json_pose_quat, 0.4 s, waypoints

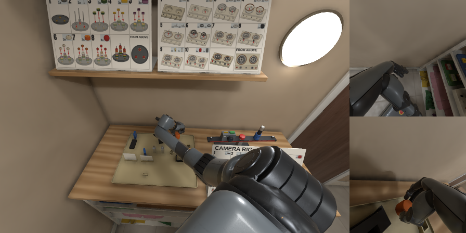R 571 -458 950, 0 0 -100, 4 -100 0, 32, tips 17 21 124, 26 69 124, 6 70 125, -13 40 65. L 246 303 725, 26 -76 -60, -49 -64 59, 96, tips 17 13 122, 29 -106 123, 6 -107 125, -18 -107 121. Base. Head -40 42. Camera 115 -54 1656, 57 -48 -67, -64 -77 0
{"right": {"position": [0.571, -0.458, 0.950], "rotation": [0.001, 1.000, 0.018, 0.001], "gripper": 0.032, "thumb": [0.017, 0.021, 0.124], "index": [0.026, 0.069, 0.124], "middle": [0.006, 0.070, 0.125], "ring": [-0.013, 0.040, 0.065]}, "left": {"position": [0.246, 0.303, 0.725], "rotation": [0.385, 0.875, -0.182, 0.228], "gripper": 0.096, "thumb": [0.017, 0.013, 0.122], "index": [0.029, -0.106, 0.123], "middle": [0.006, -0.107, 0.125], "ring": [-0.018, -0.107, 0.121]}, "base": [0.000, 0.000, 0.000], "head": [-0.697, 0.732]}

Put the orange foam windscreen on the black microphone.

{"right": {"position": [0.467, -0.492, 1.049], "rotation": [0.002, 0.997, 0.076, -0.003], "gripper": 0.030, "thumb": [0.017, 0.022, 0.124], "middle": [0.006, 0.070, 0.124], "ring": [-0.013, 0.040, 0.064]}, "left": {"position": [0.245, 0.303, 0.725]}}
